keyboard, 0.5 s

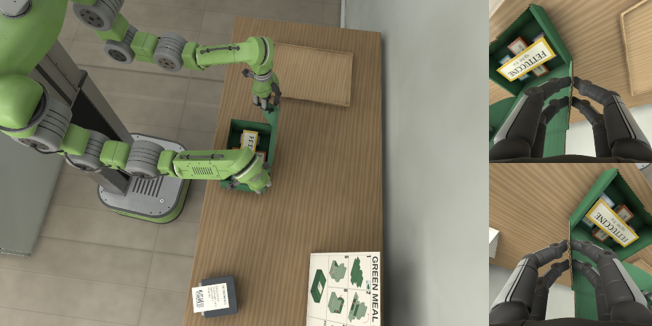R 67 1085 332, 22 97 13, -48 -1 87, 0, tips 18 -7 146, 18 5 146, -18 7 146, -18 -5 146. L 101 1086 608, 19 97 -17, 64 1 77, 0, tips 18 7 145, 18 -5 145, -18 -7 146, -18 5 146. Base. Camera 2089, 1 94 34, 100 -1 0

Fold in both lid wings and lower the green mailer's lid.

R> a6 f1 w18 e29 l1 L> a10 f2 s16 q28 l2
